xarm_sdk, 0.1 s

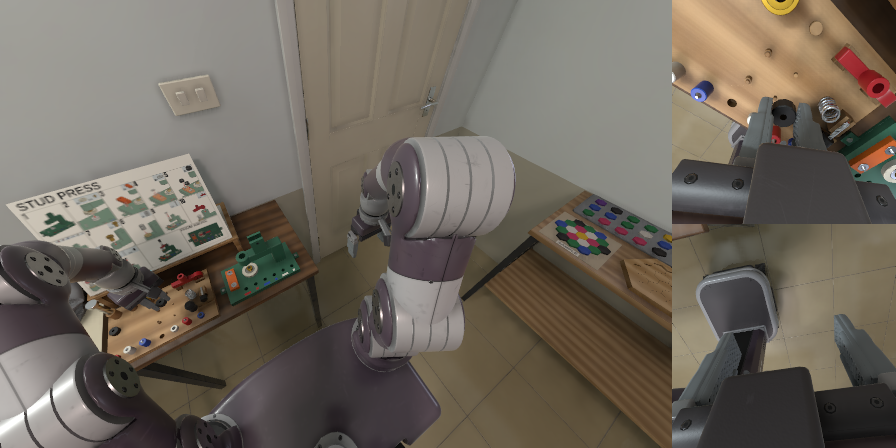R 276 -308 195, 0 0 -100, 0 -100 0, 94. L 489 283 74, 0 0 -100, 48 -87 0, 23. Base. Camera 7 -39 734, 54 -33 -77, -52 -86 0
right.set_servo_cartesian([275.7, -308.2, 195.4, 180.0, 0.1, 0.0])
right.set_gripper_position(850)
left.set_servo_cartesian([488.8, 283.0, 74.2, -179.8, -0.3, 29.0])
left.set_gripper_position(211)
base.move(0.0, 0.0, 0.0)

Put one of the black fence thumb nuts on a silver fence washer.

right.set_servo_cartesian([276.0, -308.3, 195.2, 180.0, 0.0, 0.0])
left.set_servo_cartesian([497.5, 227.8, 75.8, -180.0, -0.3, 33.9])
left.set_gripper_position(138)
